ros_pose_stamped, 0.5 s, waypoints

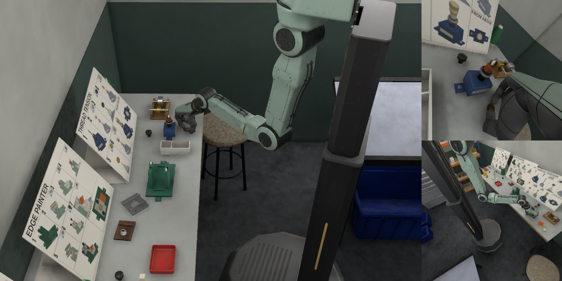R 544 -212 -1, 0 0 -100, 86 -50 0, 6, tips 22 37 129, 24 71 131, 8 54 77, -13 51 70. Base. Camera -103 1222 1313, 26 -70 -66, -94 -34 -1
pose: {position: {x: 0.5444, y: -0.2122, z: -0.0012}, orientation: {x: -0.867, y: -0.498, z: -0.001, w: 0.002}}
gripper: {position: 0.0061}
thumb: {thumb_x: 0.0223, thumb_y: 0.0370, thumb_z: 0.1290}
index: {index_x: 0.0241, index_y: 0.0708, index_z: 0.1307}
middle: {middle_x: 0.0083, middle_y: 0.0536, middle_z: 0.0774}
ring: {ring_x: -0.0133, ring_y: 0.0505, ring_z: 0.0696}
base: {forward: 0.0000, left: 0.0000, turn_left: 0.000}

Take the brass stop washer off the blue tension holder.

pose: {position: {x: 0.5447, y: -0.2120, z: -0.0014}, orientation: {x: -0.867, y: -0.498, z: -0.001, w: 0.001}}
gripper: {position: 0.0075}
thumb: {thumb_x: 0.0223, thumb_y: 0.0360, thumb_z: 0.1290}
index: {index_x: 0.0241, index_y: 0.0718, index_z: 0.1308}
middle: {middle_x: 0.0084, middle_y: 0.0537, middle_z: 0.0774}
ring: {ring_x: -0.0132, ring_y: 0.0497, ring_z: 0.0702}
base: {forward: 0.0001, left: 0.0000, turn_left: -0.001}
